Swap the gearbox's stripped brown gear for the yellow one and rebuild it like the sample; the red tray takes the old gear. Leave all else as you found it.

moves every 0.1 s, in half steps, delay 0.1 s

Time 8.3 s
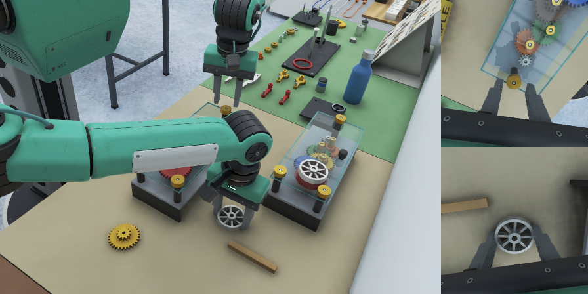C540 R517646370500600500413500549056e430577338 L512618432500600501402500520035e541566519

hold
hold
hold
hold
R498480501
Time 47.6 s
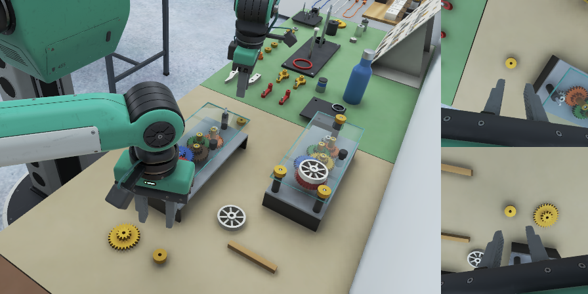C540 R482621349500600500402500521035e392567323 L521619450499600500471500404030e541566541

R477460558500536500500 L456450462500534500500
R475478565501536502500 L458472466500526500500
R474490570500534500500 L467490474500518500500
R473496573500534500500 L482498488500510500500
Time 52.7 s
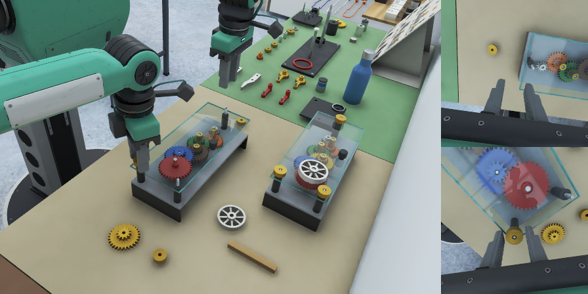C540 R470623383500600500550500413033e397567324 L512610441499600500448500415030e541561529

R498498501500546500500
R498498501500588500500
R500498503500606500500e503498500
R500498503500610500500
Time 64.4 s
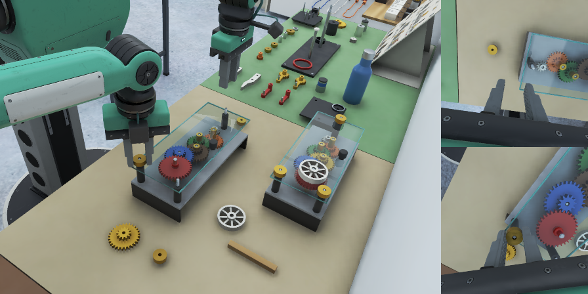C540 R470623383500600500593500536024e397564324 L512610441499600500448500415030e541561529

R498498501502390499500
R498498501502390499500e500502500
R498498501502390499500
R498498501502390499500
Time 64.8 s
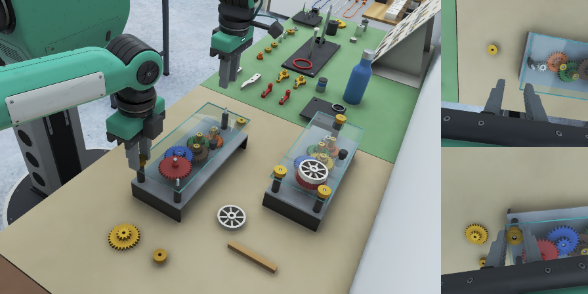C540 R470623383499600500536500593024e398564324 L512610442499600500448500415030e541561529

R498498501502390499500e500502500
R498498501502390499500
R498498501502390499500
R498498501503390500500
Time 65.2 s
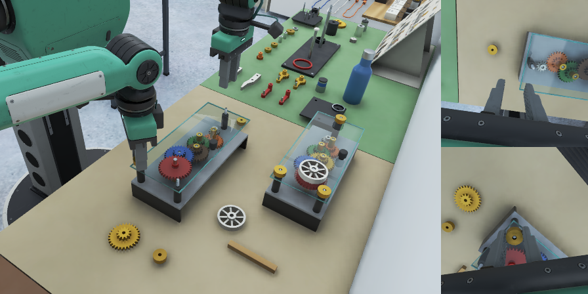C540 R470623383500600499446501584024e398565324 L512610441499600500448500415030e541561529

R498498501501390502500e503498500
R498498501500390500500
R498498501500390500500
R498498501500390500500
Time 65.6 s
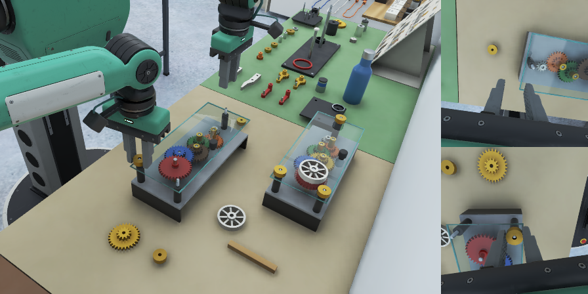C540 R470623383500600499404500527024e398565324 L512610441499600500448500415030e541561529

R498498501501390502500e503502500
R498498501501390502500
R498498501500390500500
R498498501502390499500e501500502
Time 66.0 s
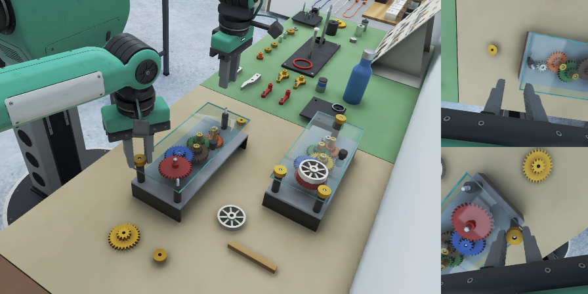C540 R470623383500600499415500447024e398566324 L512610441499600500448500415030e541561529

R498498501502390499500
R498498501500390500500
R498498501500390500500
R498498501502390499500e501500502
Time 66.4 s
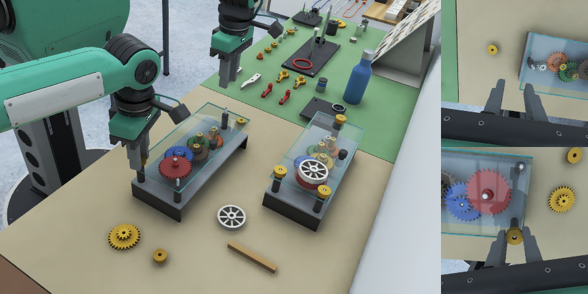C540 R470623383500600500482500402024e397567324 L512610441499600500448500415030e541561529

R498498501502398499500
R498498501500436500500
hold
hold
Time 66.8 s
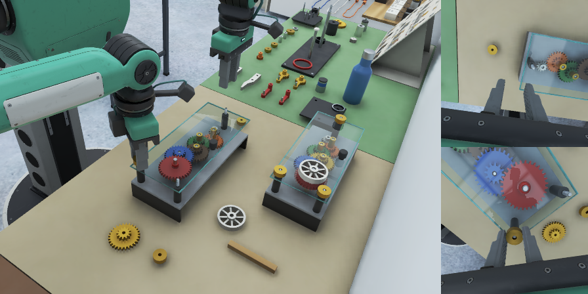C540 R470622383501600500550500413024e397567324 L512610441499600500448500415030e541561529

R498498501500500500500
hold
R498498501500500500510
R498498501500500500509
hold
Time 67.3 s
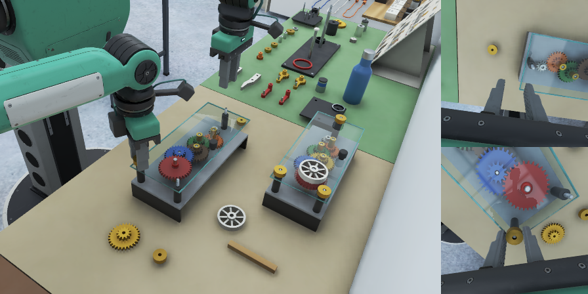C540 R470622383501600500550500413034e397567324 L512610441499600500448500415030e541561529

hold
R500498503500508500500
R500498503500546500500
R498498501500586500500
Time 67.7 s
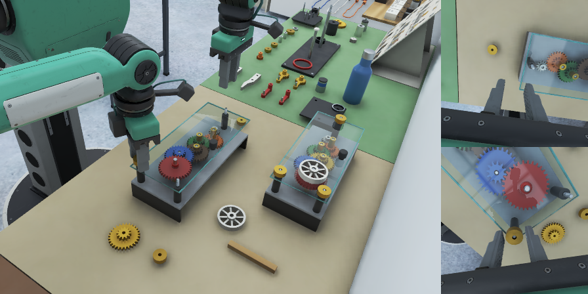C540 R470622383500600500548500412033e397567324 L512610441499600500448500415030e541561529

R498498501500606500500e504498502
R498498501500610500500
R498498501498610501500
R498500501498610501500e507496503
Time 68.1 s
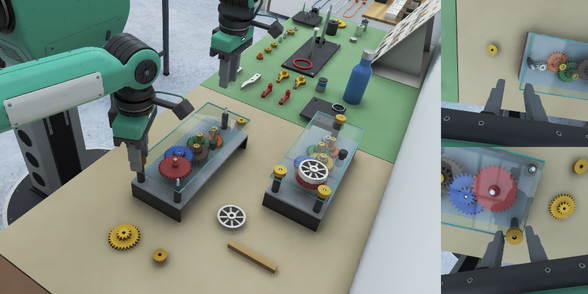C540 R470622383501600500477500403033e397567324 L512610441499600500448500415030e541561529

R500498503500610500500
R498498501500610500500
R498498501500610500500e504498502
R498498501500610500500
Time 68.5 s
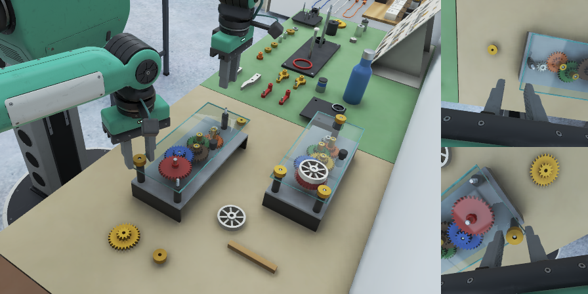C540 R470622383500600500408500461033e398566324 L512610441499600500448500415030e541561529

R498498501497610500500
R498500501498610501500e503494500
R500500503500610500500
R498498501499610498500
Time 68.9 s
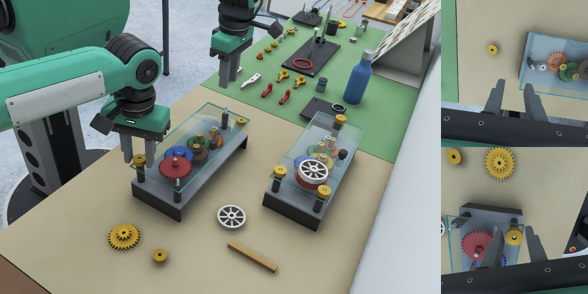C540 R470623383499600500405500532033e398566324 L512610441499600500448500415030e541561529

R498498501498608501500
R498498501500608500500e500496500
R500498503499610498500
R498496501498610501500
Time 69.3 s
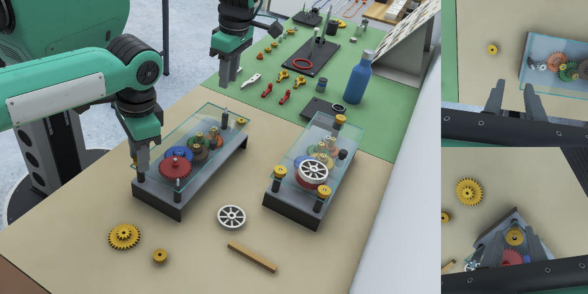C540 R470623383500600500470500595033e397565324 L512610441499600500448500415030e541561529

R498498501498610501500
R500500503500610500500e500494500
R500498503500610500500
R498498501498610501500
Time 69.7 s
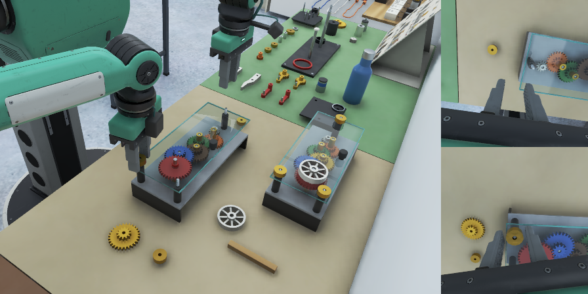C540 R470623383500600501550500587033e397564324 L512610441499600500448500415030e541561529

R498498501498610501500
R498498501498610501500e504494502
R498498501500610500500
R500498503499610498500
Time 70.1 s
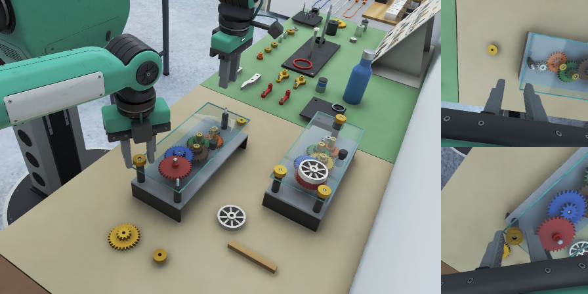C540 R470623383499600501598500521033e397563324 L512610441499600500448500415030e541561529

R498498501498610501500
R498498501498602501500e503494500
R500498503500562500500
R500498503500522500500
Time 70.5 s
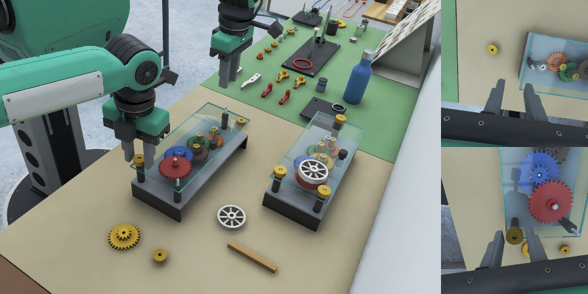C540 R470622383500600500585500447033e397562324 L512610441499600500448500415030e541561529

hold
R498498501500500500467
hold
hold
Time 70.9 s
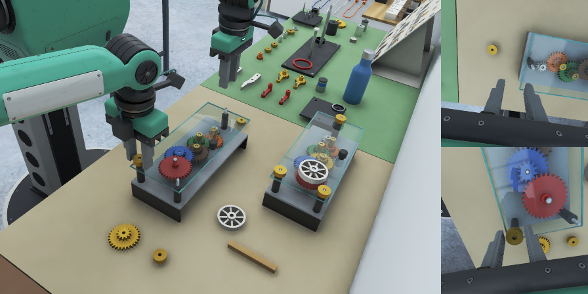C540 R470622383500600501583500444025e397563324 L512610441499600500448500415030e541561529

hold
R498498501500492500500
R498498501500454500500
R498498501500412500500
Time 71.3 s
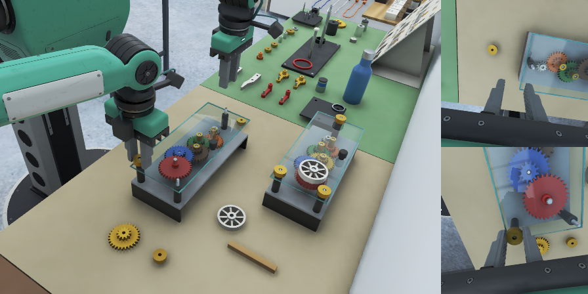C540 R470622383500600501586500450024e397563324 L512610441499600500448500415030e541561529

R498498501502394499500e504502502
R498498501502390499500
R498498501500390500500
R498498501500390500500e502504499
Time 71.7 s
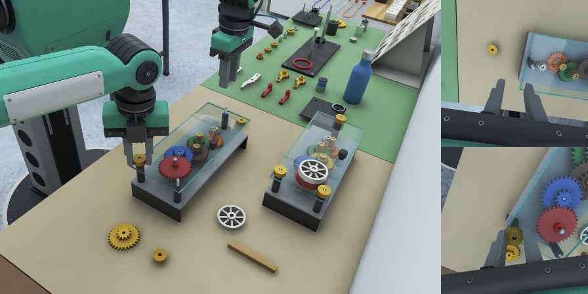C540 R470622383500600501596500526024e397563324 L512610441499600500448500415030e541561529

R498498501502390499500
R498498501502390499500
R498498501502390499500e504502502
R498498501502390499500
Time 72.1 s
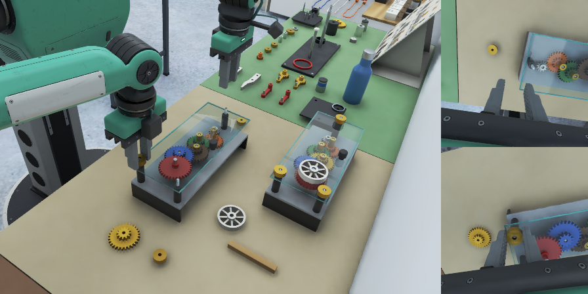C540 R470622383499600500545500589024e398565324 L512610441499600500448500415030e541561529

R498498501502390499500
R498498501502390499500e500504500
R498498501502390499500
R498498501503390500500
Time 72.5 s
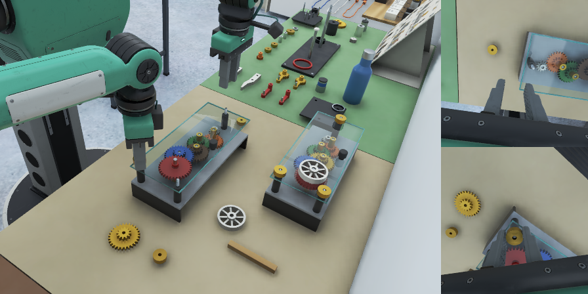C540 R470622383500600499455501589024e398565324 L512610441499600500448500415030e541561529

R498498501503390500500e500504500
R498498501503390500500
R498498501501390502500
R498498501500390500500e504500502
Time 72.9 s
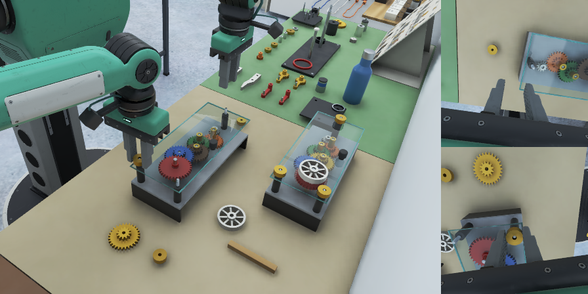C540 R470622383500600499407500537024e398565324 L512610442499600500448500415030e541561529

R498498501500390500500
R498498501501390502500
R498498501501390502500
R498498501500390500500e499502498
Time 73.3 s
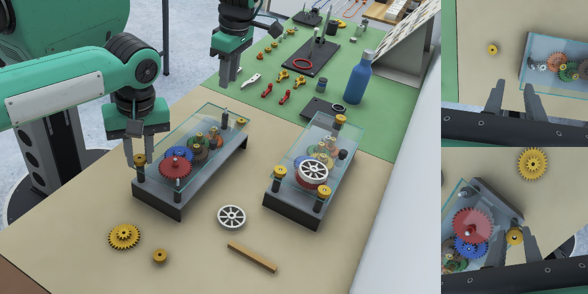C540 R470622383500600500415500447024e397567324 L512610441499600500448500415030e541561529

R498498501500390500500
R498498501500390500500
R498498501500390500500e499500498
R498498501501390502500
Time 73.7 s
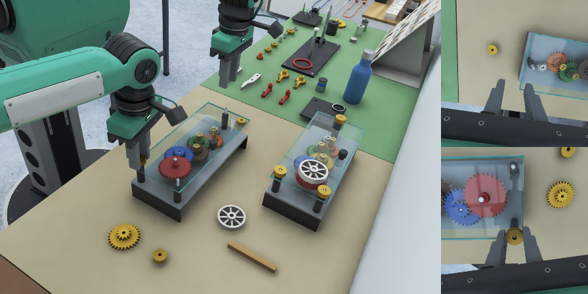C540 R470622383501600500482500402024e397567324 L512610441499600500448500415030e541561529

R498498501501390502500
R498498501502398499500
R498498501502436499500
hold
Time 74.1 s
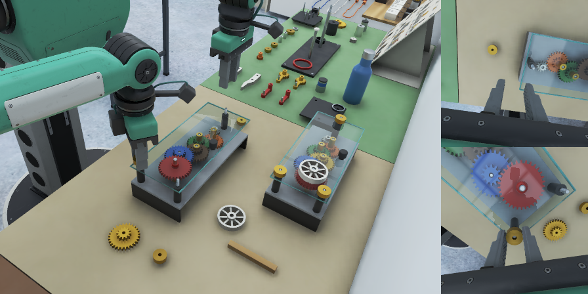C540 R470622383501600500549500413024e397568324 L512610441499600500448500415030e541561529

hold
hold
R498498501500500500510
R498498501500500500509
hold
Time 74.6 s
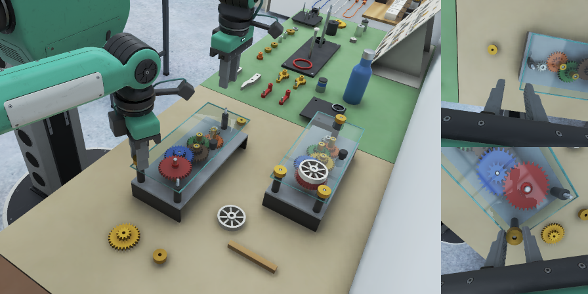C540 R470622383501600500550500413033e397568324 L512610441499600500448500415030e541561529

hold
R498500501500524500500e504496502
R498500501500568500500
R498498501500598500500
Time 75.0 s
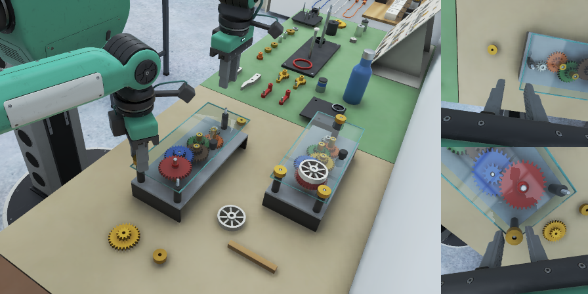C540 R470622383501600500537500407033e397568324 L512610441499600500448500415030e541561529

R498498501500608500500e500496500
R500498503500610500500
R500496503500610500500
R498498501498610501500e506498501
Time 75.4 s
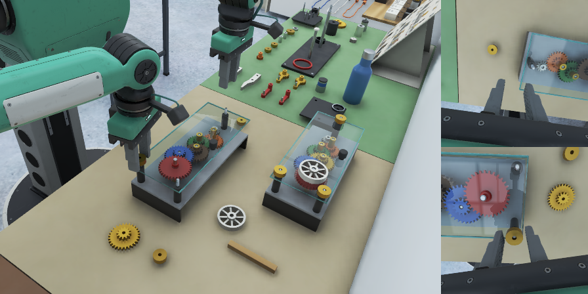C540 R470622383501600500449500414033e397567324 L512610441499600500448500415030e541561529

R498500501498610501500
R498498501500610500500e504498502
R498498501500610500500
R498498501500610500500e500496500
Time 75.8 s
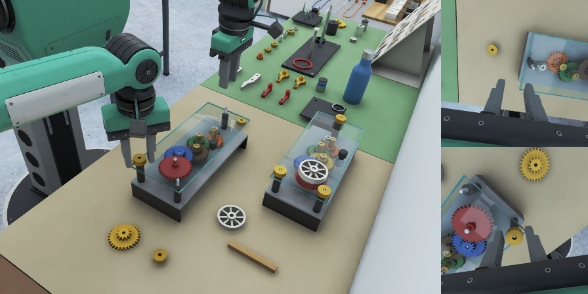C540 R470622383500600500402500480033e398566324 L512610441499600500448500415030e541561529

R498498501500608500500
R498498501498608501500
R500498503498610501500e506498501
R500498503499610498500
